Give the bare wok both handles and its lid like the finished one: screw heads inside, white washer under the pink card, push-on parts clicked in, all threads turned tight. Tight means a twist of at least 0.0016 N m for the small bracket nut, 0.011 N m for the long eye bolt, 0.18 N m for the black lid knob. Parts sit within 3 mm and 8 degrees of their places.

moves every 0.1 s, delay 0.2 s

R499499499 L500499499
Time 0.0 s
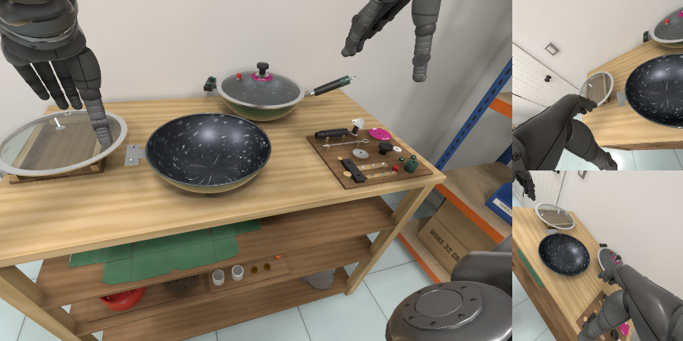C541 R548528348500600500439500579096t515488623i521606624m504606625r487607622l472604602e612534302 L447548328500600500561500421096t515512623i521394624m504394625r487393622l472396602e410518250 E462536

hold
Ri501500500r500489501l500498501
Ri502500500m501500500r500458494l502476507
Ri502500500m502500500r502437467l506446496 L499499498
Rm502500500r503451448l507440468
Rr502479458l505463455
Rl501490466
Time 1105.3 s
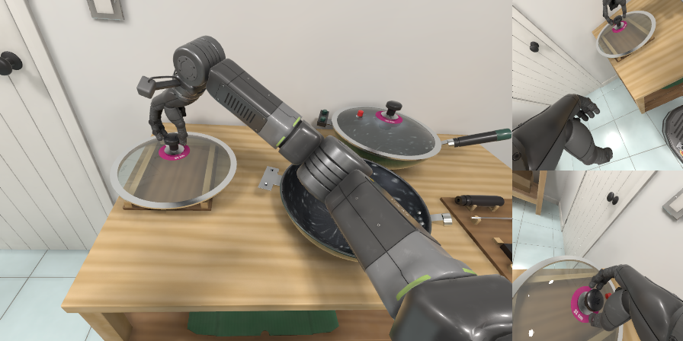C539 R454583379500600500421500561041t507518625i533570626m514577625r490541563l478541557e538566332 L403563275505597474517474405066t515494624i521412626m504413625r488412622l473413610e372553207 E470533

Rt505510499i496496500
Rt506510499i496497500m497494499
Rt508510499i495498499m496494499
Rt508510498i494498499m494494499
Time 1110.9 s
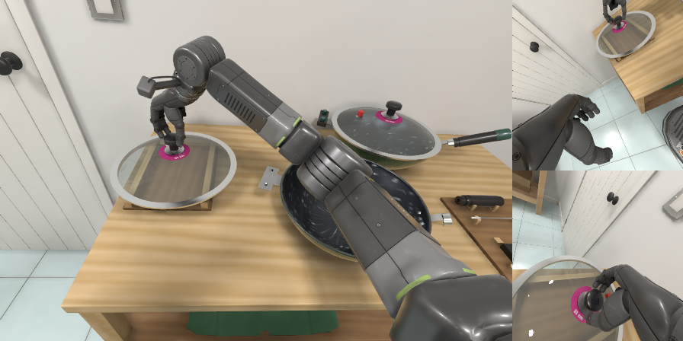C539 R454583379500600500421500561045t514517625i527575626m507577625r490541563l478541557e538566332 L403563275505597474517474405066t515494624i521412626m504413625r488412622l473413610e372553207 E470533

Rt501512499i497492499m500492499
Rt503513498i496493499m498491499
Rt505510499i496495499
Rt506509499i496496499m497494499
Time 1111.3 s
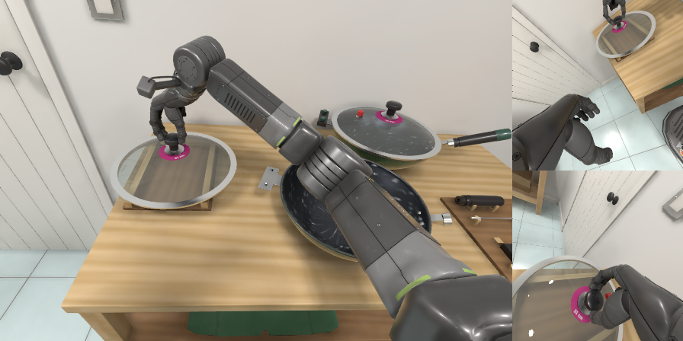C539 R454583379500600500421500561034t507522625i531567625m514574625r490541563l478541557e538566332 L403563275505597474517474405066t515494624i521412626m504413625r488412622l473413610e372553207 E470533

Rt507509498i495497499m496494498
Rt508510498i494498499m495494498
Rt509510498i493498499m494493499
Rt509511498i493498499m493493499
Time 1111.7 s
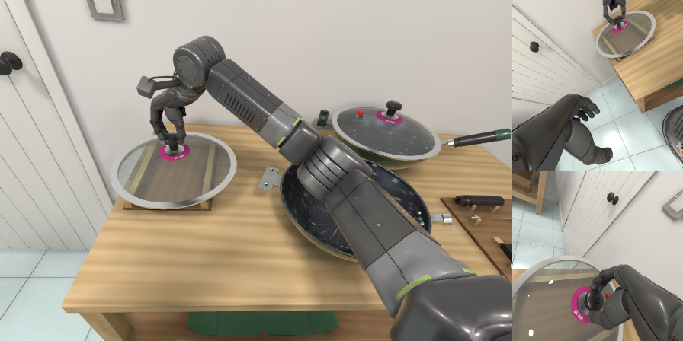C539 R454583379500600500421500561035t510522625i528569626m511573625r490541563l478541557e538566332 L403564275505597474517474405066t515494624i521412626m504413625r488412622l473413610e372553207 E470533

Rt508512498i493497499m494492499
Rt507512497i494496499m495492498
Ri495495499
Rt504500500i498502500m497500500
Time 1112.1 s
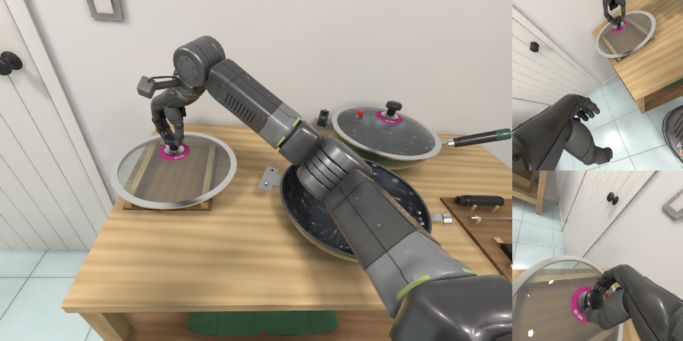C539 R454583379500600500421500561035t519522625i519573626m502571625r490541563l478541557e538566332 L403563275505597474517474405066t515494624i521412626m504413625r488412622l473413610e372552207 E470533

Rt503496500i500505500m497504500
Rt501496500i501504500
Rt496496500i506502500m503505500
Rt489497500i511498500m510505500
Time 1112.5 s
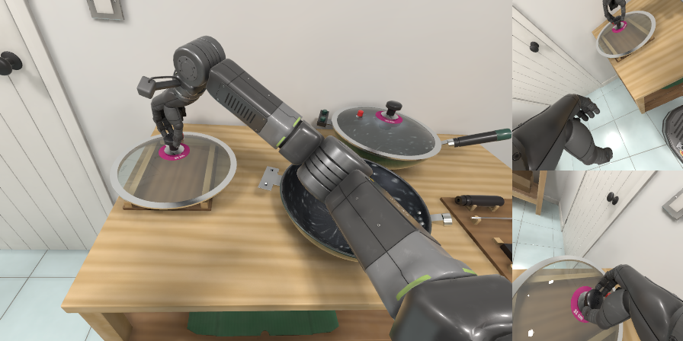C539 R454583378500600500421500561039t524520625i516576626m498572625r490541563l478541557e538566332 L403563275505597474517474405066t515494624i521412626m504413625r488412622l473413610e372552207 E470533

Rt484498500i514494500m515505500
Rt486501500i511493500m513502500
Rt493505500i505493500m507498500
Rt499510499i499493499m502494499
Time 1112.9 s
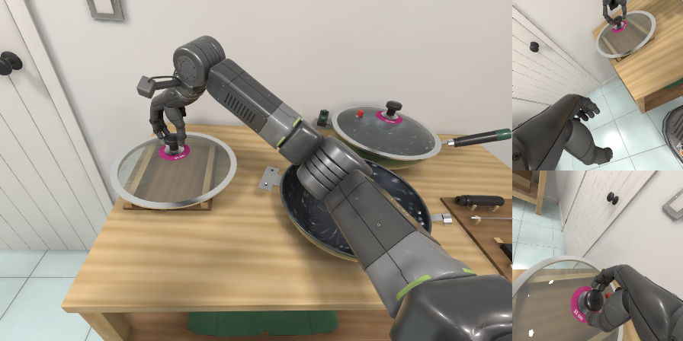C539 R454583379500600500421500561044t511517625i530573626m510578625r490541563l478541557e538566332 L403563275505597474517474405066t515494624i521412626m504413625r488412622l473413610e372553207 E470533

Rt503513499i496492499m499492499
Rt505511499i496495499m498493499
Rt506510499i496496499
Rt507510498i496497499m497494499
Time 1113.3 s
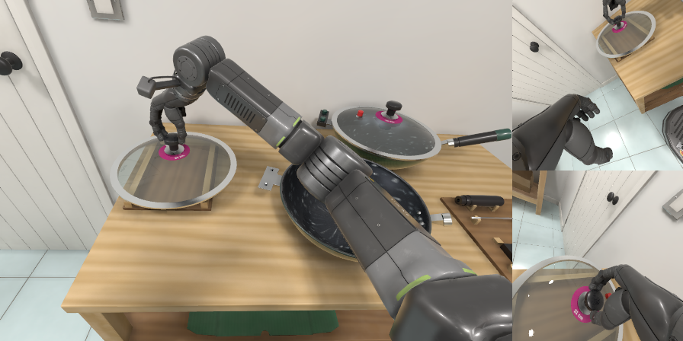C539 R454583378500600500421500561034t507522625i531567625m514574625r490541563l478541557e538566332 L403563275505597474517474405066t515494624i521412626m504413625r488412622l473413610e372553207 E470533

Rt508510498i495498499m495494499
Rt509510498i493498499m494494499
Rt509511498i492498499m493493499
Rt508512498i492497499m494492498
